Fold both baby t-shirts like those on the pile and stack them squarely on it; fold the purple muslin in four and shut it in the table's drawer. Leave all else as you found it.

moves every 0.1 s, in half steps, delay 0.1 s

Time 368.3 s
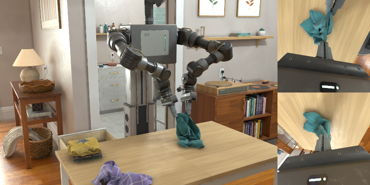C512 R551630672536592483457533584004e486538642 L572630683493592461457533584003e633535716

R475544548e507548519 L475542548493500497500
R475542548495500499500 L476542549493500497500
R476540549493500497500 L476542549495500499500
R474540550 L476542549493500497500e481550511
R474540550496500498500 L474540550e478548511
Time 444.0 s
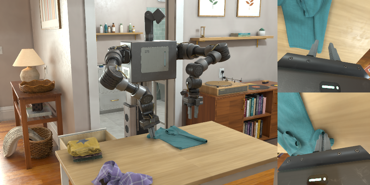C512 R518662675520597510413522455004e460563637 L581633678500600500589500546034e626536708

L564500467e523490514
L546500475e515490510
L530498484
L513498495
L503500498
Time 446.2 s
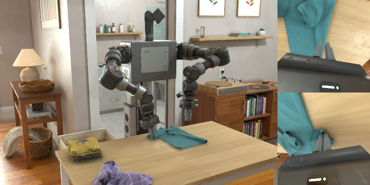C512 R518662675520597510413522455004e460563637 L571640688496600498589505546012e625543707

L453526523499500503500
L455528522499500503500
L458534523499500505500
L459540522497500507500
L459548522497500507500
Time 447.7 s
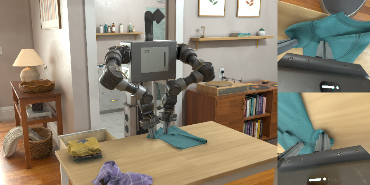C512 R518662675520597510413522455004e460563637 L537661690487599494588514545004e601565701

L494448490500500500504
L505440492500496500500
L514444492502492499506
L528452493502490496500
L538454494502492496503
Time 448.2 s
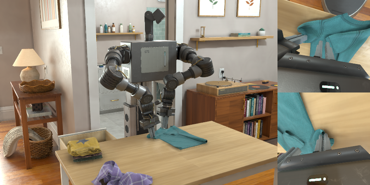C512 R518662675520597510413522455004e460563637 L536650687488599494587514548010e599557698

L550456494502490496500
L557458494503490498503
L563464493503490498500
L565468492502490496503
L565476492502490496500
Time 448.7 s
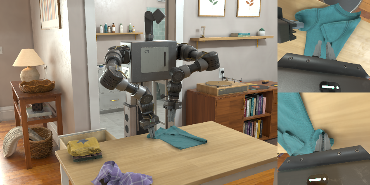C512 R518662675520597510413522455004e460563637 L548639686491599495583511555016e609548700

L564482490502490496503
L560490488503486498500
L557496487503482498500
L556500485502476496500
L556500485502474496505
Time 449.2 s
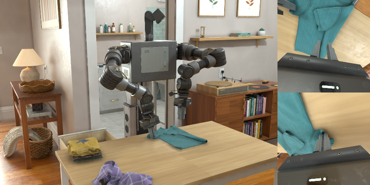C512 R518662675520597510413522455004e460563637 L563635683493600497576507564022e620544705

L555500483502474496500e526492512
L559500481502474496503e525488515
L559500481502474496500
L560498480503474498503
R499502503 L559502481503474498500
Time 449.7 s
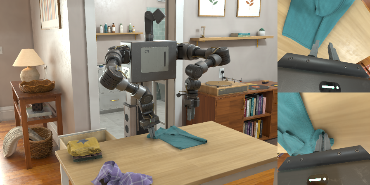C512 R518662675520597510413522455004e460562637 L577635679497600498560504580030e627542709

L559500479502474496500
L555500479501476497500
L548500483501478497503
L534500487502484499500
L523500491502490499500
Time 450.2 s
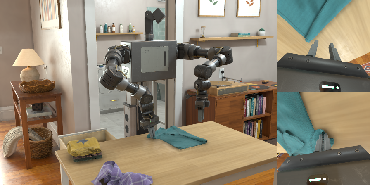C512 R518662675520597510413522455004e460562637 L591636674499600499542501591036e632542712

L511500496
hold
hold
hold
R501496502
R503490501499500503500
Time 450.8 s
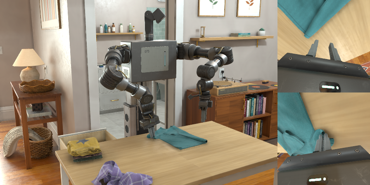C512 R518662675520597510413522455004e460562637 L594636673499600500538500592036e633542713

R507480503498500504500
R513470506497500507500
R517464509495500508500
R521460511496500509500
R523462512496500509500
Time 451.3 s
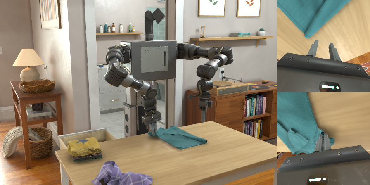C512 R520656677515598508412517455004e466558637 L594636673500600500538500592036e633542713

R527464514496500509500
R531468517496500509500
R534470517494500510500
R536474518494500510500e581466515
R537480520496500509500
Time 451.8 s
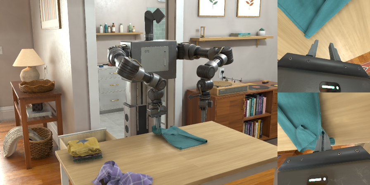C512 R527648680508600504411509455004e483551638 L594636673500600500538500592036e633542713

R540486520496500509500 L500498500
R540490520494500510500
R540496520494500510500
R540502520494500510500
R540508520493500509500
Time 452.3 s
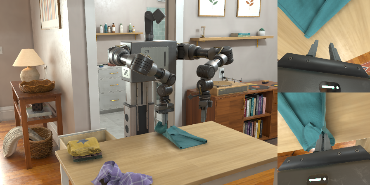C512 R537645685500600500411500455004e501546644 L594635673499600500538500592036e633542713

R540514520495498508500
R537520520496500509500
R534526517494500510500
R530532515494500510500
R527534514494500510500
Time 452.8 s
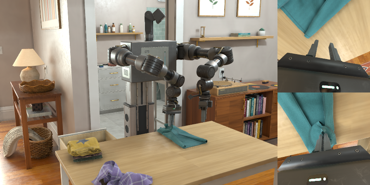C512 R546650690491600496412490454004e516549653 L594635673500600500538500592036e633542713

R522534510495500508500
R517530509495500508500
R509524507
R505516504498500504500
R503508501
